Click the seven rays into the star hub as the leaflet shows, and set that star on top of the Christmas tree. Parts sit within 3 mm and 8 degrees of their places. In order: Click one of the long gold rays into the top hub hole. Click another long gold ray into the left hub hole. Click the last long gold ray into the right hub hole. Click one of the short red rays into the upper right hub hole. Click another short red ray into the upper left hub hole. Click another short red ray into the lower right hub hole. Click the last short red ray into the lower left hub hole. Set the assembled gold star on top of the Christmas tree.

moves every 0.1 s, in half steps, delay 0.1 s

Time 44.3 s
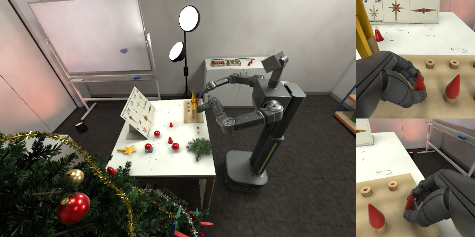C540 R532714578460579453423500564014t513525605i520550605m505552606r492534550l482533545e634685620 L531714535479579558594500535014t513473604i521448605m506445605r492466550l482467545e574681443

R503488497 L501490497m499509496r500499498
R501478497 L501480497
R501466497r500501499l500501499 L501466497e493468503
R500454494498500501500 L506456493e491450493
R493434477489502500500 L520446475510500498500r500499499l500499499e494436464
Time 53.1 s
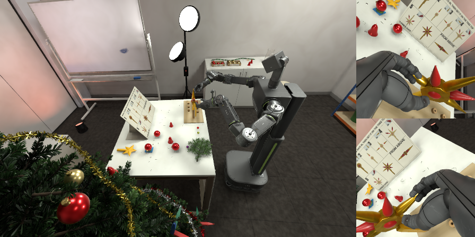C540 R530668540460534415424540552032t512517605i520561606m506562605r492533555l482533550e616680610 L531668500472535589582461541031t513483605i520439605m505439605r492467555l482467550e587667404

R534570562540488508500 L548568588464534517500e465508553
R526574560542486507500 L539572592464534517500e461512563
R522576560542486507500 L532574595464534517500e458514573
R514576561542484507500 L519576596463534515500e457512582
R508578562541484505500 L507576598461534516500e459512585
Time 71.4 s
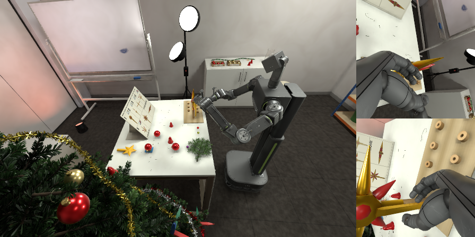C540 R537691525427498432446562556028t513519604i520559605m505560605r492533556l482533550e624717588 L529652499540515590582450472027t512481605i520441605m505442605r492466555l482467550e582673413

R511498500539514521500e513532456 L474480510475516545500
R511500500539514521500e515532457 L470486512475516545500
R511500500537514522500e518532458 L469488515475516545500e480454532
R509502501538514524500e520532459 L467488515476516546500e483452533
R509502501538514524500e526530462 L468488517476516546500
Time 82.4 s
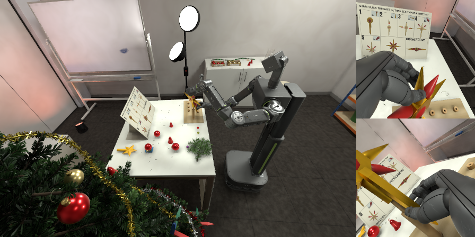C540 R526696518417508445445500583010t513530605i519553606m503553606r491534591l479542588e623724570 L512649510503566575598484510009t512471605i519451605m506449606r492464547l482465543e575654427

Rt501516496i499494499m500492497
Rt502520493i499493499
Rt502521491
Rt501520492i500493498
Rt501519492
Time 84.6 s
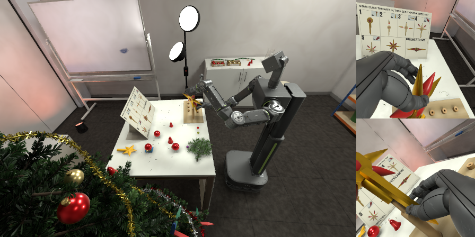C540 R526696518417508445445500583009t513533605i519555607m503554607r491534591l479542588e623724570 L512649510503566575598484510028t513481604i520441605m505440605r492466555l482467550e575654427

hold
Lr500500501
hold
L504494494
L504482483
L506468465e510484481
L510454449e516470470
L512454450e515470472
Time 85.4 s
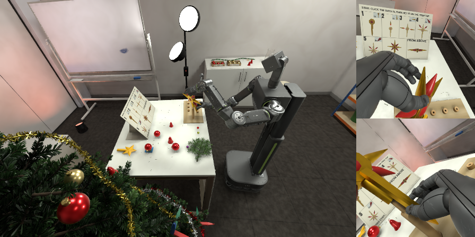C540 R526696519417508445445500583009t513533605i519555607m503554607r491534591l479542588e623724570 L512644505502566575598484511028t513481604i520441605m505440605r492466555l482467550e577652425

L509468464e511480480
hold
hold
hold
hold
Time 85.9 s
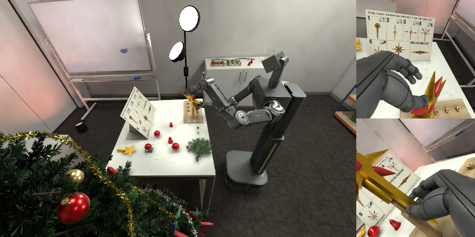C540 R526696518417508445445500583009t513533605i519555607m503554607r491534591l479542588e623724570 L513641501503566575598484510028t513481604i520441605m505440605r492466555l482467550e578649422

L504498500
hold
R503496501 L506498498501498502500
R503482501501504502500 L510502487505492513500
R503464501499508503500 L519506473512484525500
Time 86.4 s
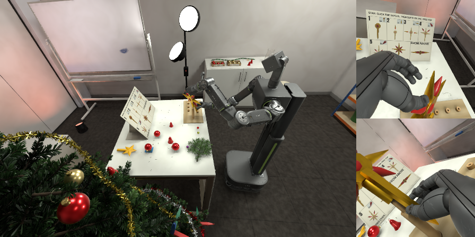C540 R526695519417508445445500584009t513533605i519555607m503554607r491534591l479542588e623724570 L513641501501566575598486512028t513481604i520441605m505440605r492466555l482467550e578649421

R503438501499512503500 L527508459517478536500
R506418504500518504500e464478474 L531510453518474540500
R512400525500524506500e461474479 L535510454519474542500
R521392552499528507500e464472491 L535512458518474540500
R528392579497532508500e471478499 L537514459519474542500
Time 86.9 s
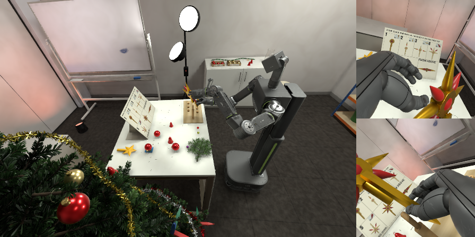C540 R527680522410506456456499590009t513533605i519555607m502554607r491533591l479542588e617721566 L517643492472553580596509528028t513481604i520441605m505440605r492466555l482467550e586657405

R532396595497532510500e486492486 L537514459519474542500
R534400605497532510500e498504462 L537516459519474542500
R534404607499534509500e501510439 L539516456519474542500
R535406609499534509500e496502441 L539516456519474542500
R535408609499536509500e483488457 L540516454521474541500
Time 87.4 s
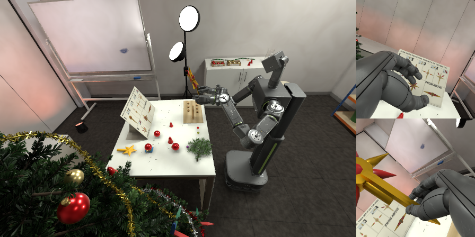C540 R533660541403501476476498597009t513533605i519555607m502554607r491533591l479542588e616720560 L523646483445530578583529547028t513481604i520441605m505440605r492466555l482467550e594667396

R536408611497536510500e475478465 L538516455521474541500
R536408611497534510500e469472465 L539518456519474542500
R536406611499534509500e465466462 L540518454519474542500
R540406609499532509500e462458464 L540518454520474544500
R542404606499530507500e458450470 L541520451520474544500e527556493
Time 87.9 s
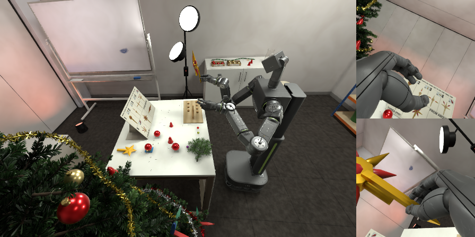C540 R539642563400496497497498600009t513533605i519555607m502554607r491533591l479542588e610715553 L529648473428502569563542565028t513481604i520441605m505440605r492466555l482467550e601676391

R547404606499528507500e456444477 L541520451520474544500e526568500
R549404605499526507500e453438484 L541522451522474543500e526578507
R551406605499524507500e453432491 L541522451522472543500e529584512
R554406603499522507500e453428495 L543524451522472543500e531588518
R558406602500520506500e455420501 L543522451519472542500e533586519
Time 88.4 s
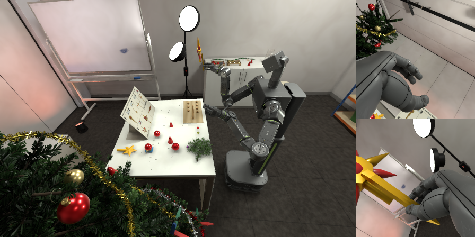C540 R548624583401492514514499599009t513533605i519555607m502554607r491533591l479542588e600703550 L537651463421471554538546580028t513481604i520441605m505440605r492466555l482467550e607689391

R562404600500518506500e457414505 L530518462515480531500e526566517
R566404599500516504500e458408508
R567404598500514504500e461400509 L507506491
R569406597500512504500e465394514
R573406596500510504500e471388518
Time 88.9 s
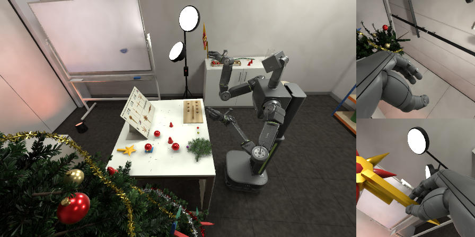C540 R560605602403490523523499597009t513533605i519555607m502554607r491533591l479542588e592684552 L540653457422458545525545586028t513481604i520441605m505440605r492466555l482467550e611697392

R575406595500510504500e477384518 L503498501500498500500
R579406593e484378526 L503498501
R580406593500506504500e493374525
R581406590e502370532
R583406589e512364530
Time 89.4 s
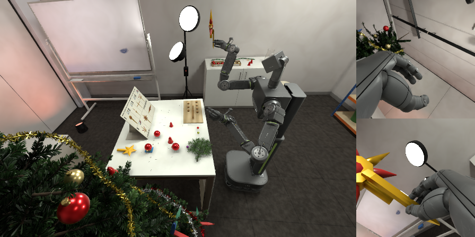C540 R576586622404488527527500596009t513533605i519555607m502554607r491533591l479542588e589659557 L540653457421458545524545586028t513481604i520441605m505440605r492466555l482467550e611698393

R587406588e521366537
R589408587e533366539
R589408587e543374547
R589408587501500502500e552378550
R589408587e567374542
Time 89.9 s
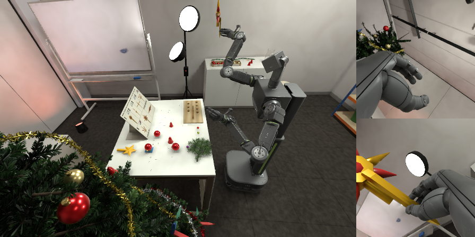C540 R592568638404488527527500596009t513533605i519555607m502554607r491533591l479542588e596633565 L540653457421458545524545586028t513481604i520441605m505440605r492466555l482467550e611697393

R591408586e580368528
R591408586501500504500e592374530
R589406583
R589408583
R587410583501500502500
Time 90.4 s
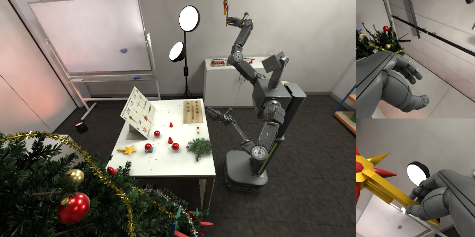C540 R609550654404487526526500597009t514533605i519555607m502554607r491533591l479542588e613610573 L540653457421458545524545586028t513481604i520441605m505440605r492466555l482467550e611697393

R581418579
R574428572e616444557
R561442555501500504500e601458543
R546454540e582470534
R530470522e550486523
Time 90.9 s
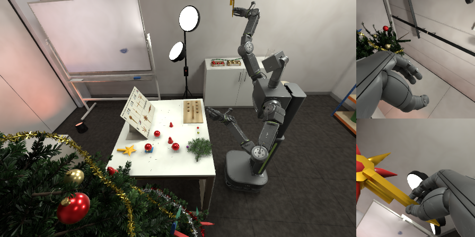C540 R621538666404487525525501597009t514533605i519555607m502554607r491533591l479542588e635599584 L540653458421458545524545586028t513481604i520441605m505440605r492466555l482467550e611698393

R515484511501500502500e525494514
hold
hold
hold
hold
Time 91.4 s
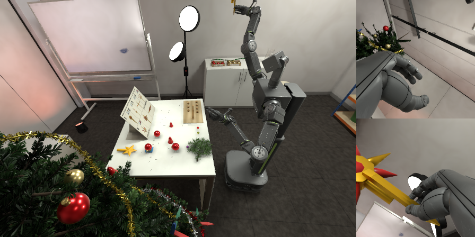C540 R622537667404486525525500597009t514533605i519555607m502554607r491533591l479542588e638598586 L540653458421458545524545586028t513481604i520441605m505440605r492466555l482467550e611698393

hold
hold
R503498497 L501500497
R504496494 L503500497
hold
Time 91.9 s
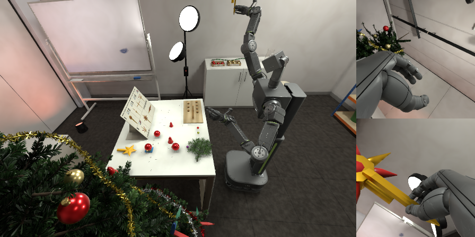C540 R622537667404486525525500597009t514533605i519555607m502554607r491533591l479542588e638598586 L540653458421458545524545586028t513481604i520441605m505440605r492466555l482467550e611697393

hold
hold
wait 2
R502496499 L502496499
R504486499e498488501 L501486497e500486500
R504472499e498474501 L501472497e500472500
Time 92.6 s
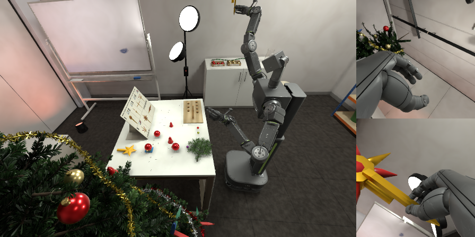C540 R622536667404486525525500597009t514533605i519555607m502554607r491533591l479542588e638598586 L540653457421458545524545586028t513481604i520441605m505440605r492466555l482467550e611697393

R506456498e497458499 L504456499e500456500
R504442499e503448501 L504442499e498446501
R504428499e513440506 L504430499e496440501
R504430499e510440504 L502430499e496440501
R504434499e505442502 L502434499e498442501
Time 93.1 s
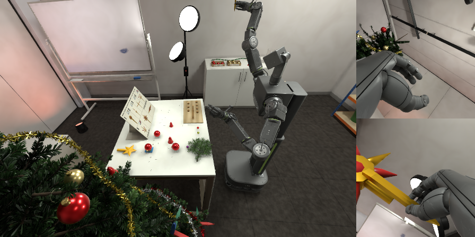C540 R622526667404486525525500597009t514533605i519555607m502554607r491533591l479542588e640588586 L540643457421458545524545586028t513481604i520441605m505440605r492466555l482467550e611687393

R504440499e500444500 L502440499e498442501
R504440499e500444500 L502442499e500442500
R504442499e498444501 L504442499e500442500
R504442499e498444501 L504442499e500444500
R504442499e497444499 L504442499e500444500
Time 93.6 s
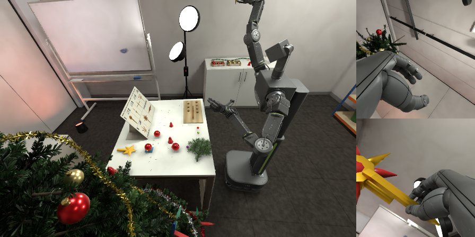C540 R622515667404486525525500597009t514533605i519555607m502554607r491533591l479542588e640577586 L540632457421458545524545586028t513481604i520441605m505440605r492466555l482467550e610676393

R504444499e495444498 L504444499e500444500
R504442499e497442499 L502442499e500444500
R504442499e496442500 L502444499e500444500
R504442499e496442500 L502442499e500442500
R504448499e488444496 L504448499e502444499
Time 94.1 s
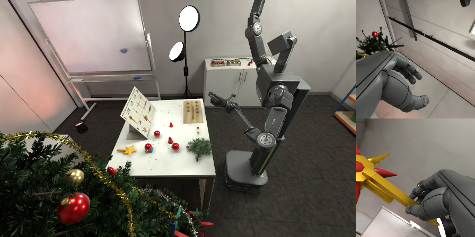C540 R623502667404486525525500597009t514533605i519555607m502554607r491533591l479542588e640565586 L540619457421458545525545586028t513481604i520441605m505440605r492466555l482467550e610664393

R504458499e485452495 L504460499e504452499
L503476497
hold
hold
R503496497 L502496499
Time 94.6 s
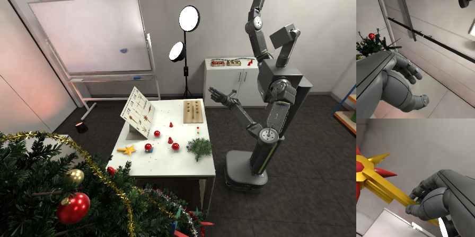C540 R622498667404486525525500597009t514533605i519555607m502554607r491533591l479542588e638559586 L540615457421458545524545586028t513481604i520441605m505440605r492466555l482467550e611658392

hold
hold
hold
hold
B501503501
B502508503
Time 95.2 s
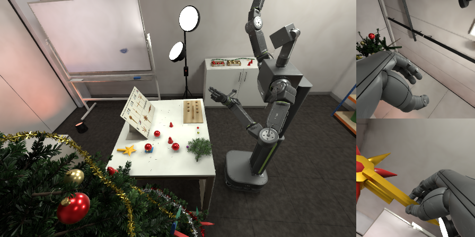C540 R622498667404486525525501597009t514533605i519555607m502554607r491533591l479542588e638559585 L540614457421458545524545586028t513481604i520441605m505440605r492466555l482467550e611658392

B504514506
B506520509
B508526512
B509533514
B511538516
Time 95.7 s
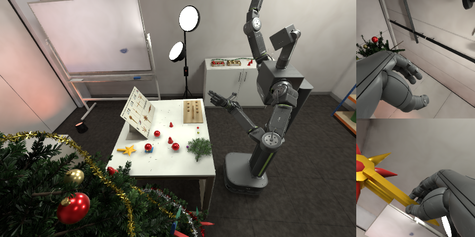C540 R611498654403486522522501598009t514533605i519555607m502554607r491533591l479542588e629559573 L536614442420458542521545587028t513481604i520441605m505440605r492466555l482467550e610658379

B512543518
B513548521
B514553523
B516557525
B516561526
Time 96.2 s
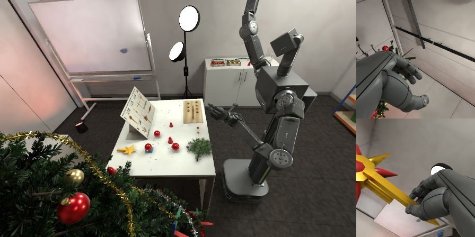C540 R586498621402486513513501599009t514533605i519555607m502554606r491533591l479542588e613559545 L530614403416458535514545588028t513481604i520441605m505440605r492466555l482467550e608658350

B517564527
B518566528
B519568529
B518570530
B518571531
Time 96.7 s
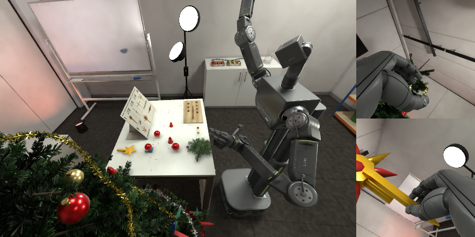C540 R562498581401486504504501600009t514533605i519555607m502554606r491533591l479542588e595559505 L526614359413458527505545589028t513481604i520441605m505440605r492466555l482467550e610658311

B519572531
B519572531
B519571530
B519569530
B518567529
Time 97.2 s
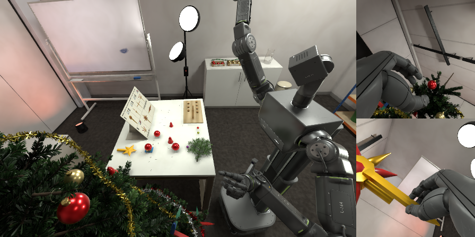C540 R538497531401486493493500600009t514533605i519555607m502554606r491533591l479542588e579559460 L528614307411458517495545589028t513481604i520441605m505440605r492466555l482467550e616658269

B517565528
B517562527
B516559525
B515555523
B514550522
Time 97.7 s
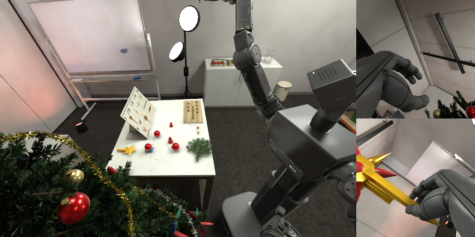C540 R522497484403486483483500598009t514533605i519555607m502554606r491533591l479542588e571559421 L535614260410458507486545588028t513481604i520441605m505440605r492466555l482467550e625658234

B513545520
B511541518
B510536515
B508529512
B507523510
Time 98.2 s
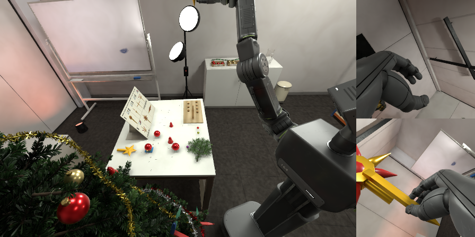C540 R515497459404486478477500597009t514533605i519555607m502554607r491533591l479542588e567559396 L540614235409458503481545587028t513481604i520441605m505440605r492466555l482467550e633658212

B505517508
B503511505
B501505502
B503503502
B509505505
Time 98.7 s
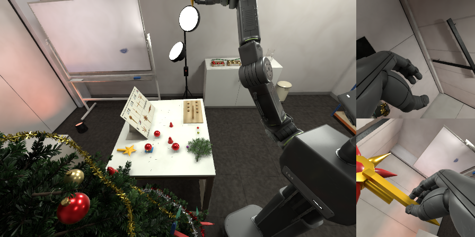C540 R513497452404486476475501597009t514533605i519555607m502554606r491533591l479542588e566559389 L542614229409457501480545587028t513481604i520441605m505440605r492466555l482467550e635658206

B517510509
B524514513
B531518516
B537522520
B542526523
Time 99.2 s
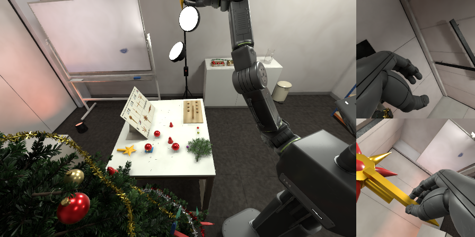C540 R497497434405486471471500596009t514533605i519555607m502554606r491533591l479542588e553559372 L537614212409458496475545586028t513481604i520441605m505440605r492466555l482467550e632658194

B547529526
B551531529
B554534531
B557536532
B559537532
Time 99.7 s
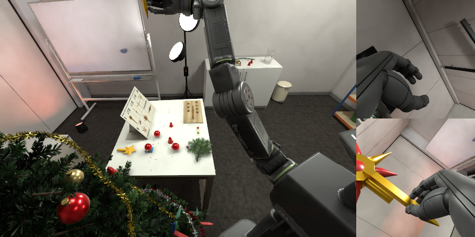C540 R467498394409486461461501592009t514533605i519555607m502554606r491533591l479542588e529559338 L531614178410458487467545583028t513481604i520441605m505440605r492466555l482467550e626658169

B560537533
B560537533
B559536533
B556535532
B553533530
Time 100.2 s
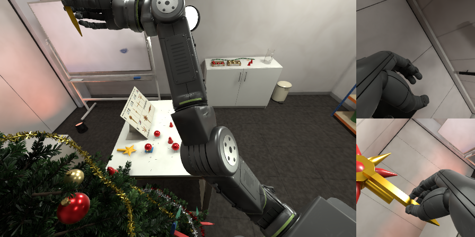C540 R439497342414486451450500587009t514533605i519555607m502554606r491533591l479542588e507559296 L528614136413458476457545578028t513481604i520441605m505440605r492466555l482467550e624658140

B550531528
B547528526
B541525523
B535522519
B529518516
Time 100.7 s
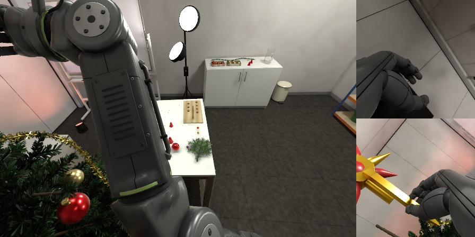C540 R422497302419486443442500582009t514533605i519555607m502554606r491533591l479542588e495559263 L529615104415458468450545574028t513481604i520441605m505440605r492466555l482467550e625658118

B523513512
B515509509
B508505504
hold
hold
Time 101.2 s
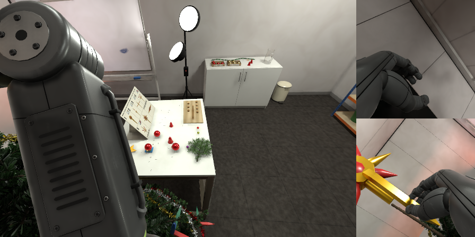C540 R418497291421486441440500580009t514533605i519555607m502554606r491533591l479542588e491559253 L530614096416458466448545573028t513481604i520441605m505440605r492466555l482467550e625658111

hold
hold
hold
hold
hold
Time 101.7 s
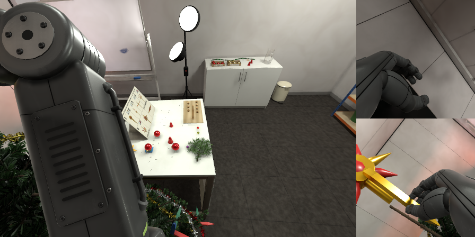C540 R417497291421486441440500580009t514533605i519555607m502554606r491533591l479542588e491559253 L530614096416458466448545573028t513481604i520441605m505440605r492466555l482467550e625658111

hold
hold
hold
hold
hold
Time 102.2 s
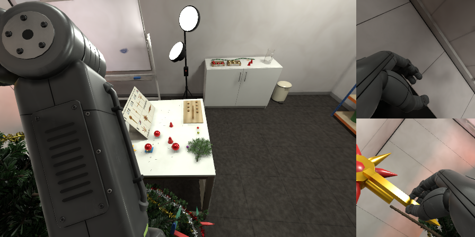C540 R418497291421486441440501580009t514533605i519555607m502554606r491533591l479542588e491559253 L530614096416458466448545573028t513481604i520441605m505440605r492466555l482467550e625658111

hold
B500499500
B503492497
B506482493
B507477492
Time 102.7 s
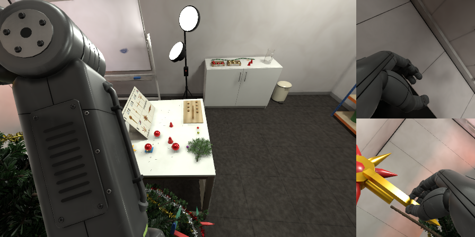C540 R418496293420486442441500581009t514533605i519555607m502554607r491533591l479542588e488559255 L528614097416457467449545573028t513481604i520441605m505440605r492466555l482467550e621658112

B505483494
hold
hold
hold
hold
